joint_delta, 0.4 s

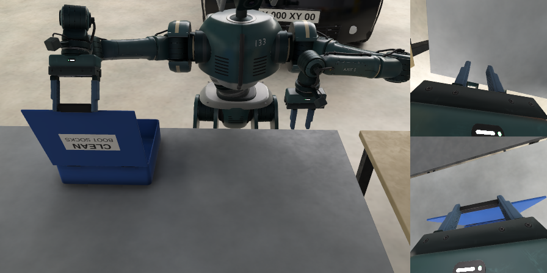R joints 107 59 -68 79 -100 94 18, 562 -415 336, 58 0 -82, 0 -100 0, 81. L joints 97 53 -80 128 103 -99 -100, 338 181 133, -1 -1 -100, 6 -100 1, 36. Torso joints 307. Base. Camera 1330 -73 831, -80 -3 -60, -3 100 -1

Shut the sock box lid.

R502510503517505506507479 L500501500501500500500500 B500500500
